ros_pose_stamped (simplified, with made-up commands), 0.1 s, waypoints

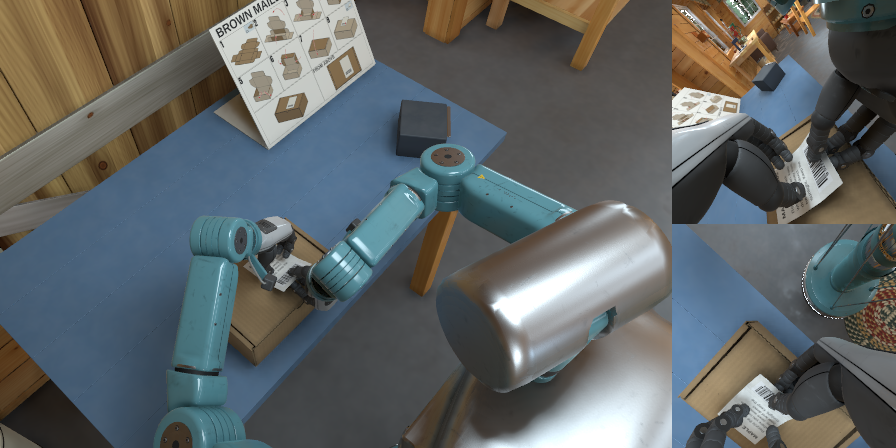R 488 -18 931, 88 -1 -48, -48 -3 -88, 0, tips 15 40 124, 20 53 125, 4 53 125. L 533 -14 940, 0 0 -100, -19 98 0, 30, tips 15 -25 124, 21 -69 125, 4 -69 125. Base. Camera 119 324 1823, 36 -44 -82, -74 -67 3
right_pose: {position: {x: 0.4884, y: -0.0178, z: 0.9309}, orientation: {x: -0.616, y: 0.602, z: -0.366, w: 0.353}}
right_gripper: {position: 0.0000}
right_thumb: {thumb_x: 0.0153, thumb_y: 0.0403, thumb_z: 0.1244}
right_index: {index_x: 0.0204, index_y: 0.0525, index_z: 0.1250}
right_middle: {middle_x: 0.0044, middle_y: 0.0532, middle_z: 0.1248}
left_pose: {position: {x: 0.5334, y: -0.0136, z: 0.9401}, orientation: {x: 0.097, y: -0.995, z: -0.001, w: 0.001}}
left_gripper: {position: 0.0296}
left_thumb: {thumb_x: 0.0154, thumb_y: -0.0249, thumb_z: 0.1243}
left_index: {index_x: 0.0209, index_y: -0.0694, index_z: 0.1251}
left_middle: {middle_x: 0.0041, middle_y: -0.0695, middle_z: 0.1252}
base: {forward: 0.0000, left: 0.0000, turn_left: 0.000}

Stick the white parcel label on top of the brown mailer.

right_pose: {position: {x: 0.4886, y: -0.0177, z: 0.9313}, orientation: {x: -0.616, y: 0.601, z: -0.367, w: 0.354}}
right_thumb: {thumb_x: 0.0163, thumb_y: 0.0437, thumb_z: 0.1234}
right_index: {index_x: 0.0208, index_y: 0.0505, index_z: 0.1245}
right_middle: {middle_x: 0.0044, middle_y: 0.0517, middle_z: 0.1249}
left_pose: {position: {x: 0.5334, y: -0.0136, z: 0.9381}, orientation: {x: 0.097, y: -0.995, z: -0.001, w: 0.001}}
left_thumb: {thumb_x: 0.0155, thumb_y: -0.0245, thumb_z: 0.1243}
left_index: {index_x: 0.0208, index_y: -0.0688, index_z: 0.1251}
left_middle: {middle_x: 0.0041, middle_y: -0.0697, middle_z: 0.1253}
base: {forward: 0.0008, left: -0.0008, turn_left: 0.000}
